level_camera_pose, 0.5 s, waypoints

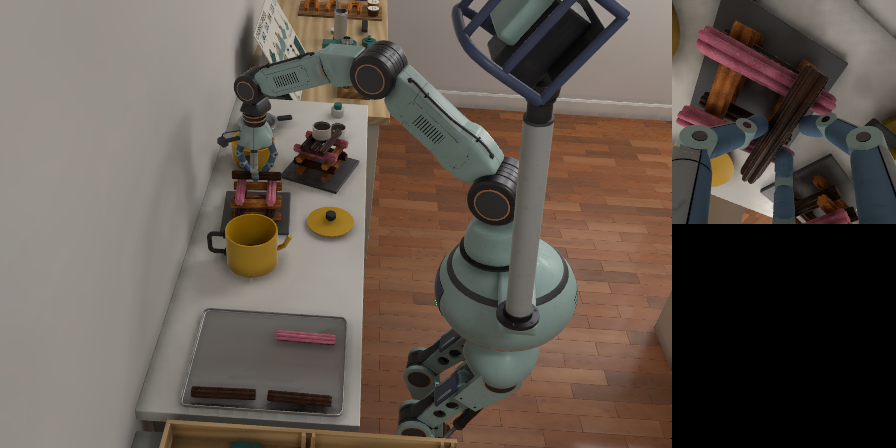R -162 1071 1540, 0 100 -1, -1 1 100, 32, tips 0 -25 146, 21 12 146, -21 12 146. Base. Camera 2036, 3 63 78, 100 -5 0
R460768635500600499499501600032t500500500i500500500m500500500 B500500500

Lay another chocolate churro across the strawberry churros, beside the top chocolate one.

R459760626500600499499501600038t500498500i502501500m498502500
